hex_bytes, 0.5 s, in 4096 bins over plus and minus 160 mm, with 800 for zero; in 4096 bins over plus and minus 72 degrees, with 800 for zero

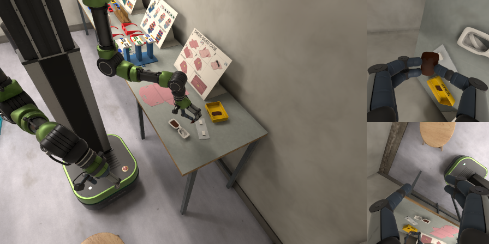R -214 731 323, 10 99 1, -94 10 32, 67, tips 0 -43 145, 12 42 146, -12 41 146. L 129 824 718, 63 69 -36, -52 72 46, 21, tips 0 19 129, 12 -19 130, -12 -18 130. Base. Camera 949, 6 76 65, 100 -8 0

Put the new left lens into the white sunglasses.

8008008008008008007638008008008008008008008008008B197180D6E46D246BF3C800800800800800800800800800800800800
